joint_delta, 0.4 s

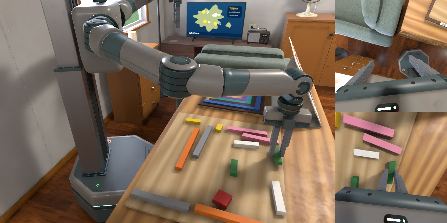R joints 81 55 -85 59 -93 85 -71, 677 -585 40, 0 1 -100, 96 -27 -1, 21. L joints 107 68 -78 125 112 -108 62, 433 359 293, 0 0 -100, 0 -100 0, 128. Torso joints 580. Base. Camera 276 -1203 595, 5 86 -51, 100 -7 -3

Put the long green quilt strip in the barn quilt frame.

R559500502597501564614497 L499500500500499501500500 B500500500
